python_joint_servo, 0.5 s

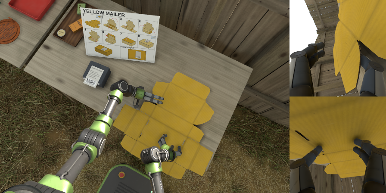R joints -40 -2 89 -47 -95 -31, 482 -55 872, 57 -1 -82, 10 99 6, 80, tips 0 -49 145, 12 48 146, -12 47 147. L joints 11 28 41 51 -63 -119, 652 111 929, 22 -97 -10, 28 15 -95, 68, tips 0 44 145, 12 -41 147, -12 -41 147. Torso joints 749. Base. Camera 325 33 2179, 23 12 -96, 48 -88 0
right.servo_j([-0.697, -0.026, 1.547, -0.823, -1.666, -0.546])
right.gripper.move(0.080)
right.move_thumb(0.000, -0.049, 0.145)
right.move_index(0.012, 0.048, 0.146)
right.move_middle(-0.012, 0.047, 0.147)
left.servo_j([0.187, 0.481, 0.720, 0.896, -1.104, -2.080])
left.gripper.move(0.068)
left.move_thumb(0.000, 0.044, 0.145)
left.move_index(0.012, -0.041, 0.147)
left.move_middle(-0.012, -0.041, 0.147)
torso.move(0.749)
base.move(0.000, 0.000, 0.000)

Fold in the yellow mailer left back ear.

right.servo_j([-0.690, -0.023, 1.521, -0.813, -1.645, -0.534])
right.gripper.move(0.079)
right.move_thumb(0.000, -0.049, 0.146)
right.move_index(0.012, 0.048, 0.147)
right.move_middle(-0.012, 0.048, 0.147)
left.servo_j([0.241, 0.377, 0.942, 1.032, -1.316, -2.404])
left.gripper.move(0.062)
left.move_thumb(0.000, 0.038, 0.145)
torso.move(0.748)
